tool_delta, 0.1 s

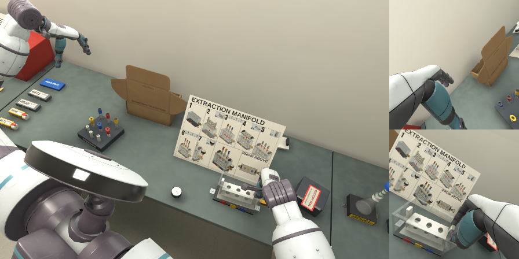R 353 929 503, -2 100 6, 39 -5 92, 3, tips 24 43 151, 26 77 154, 9 55 81. L -436 742 986, 0 100 0, -62 0 -79, 119, tips 21 14 152, 30 -130 154, 6 -130 154. Camera 1063, 8 76 65, 99 -11 0

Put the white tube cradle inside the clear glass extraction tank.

R500499497500500500498t498503500i499495499m500499507 L500500500
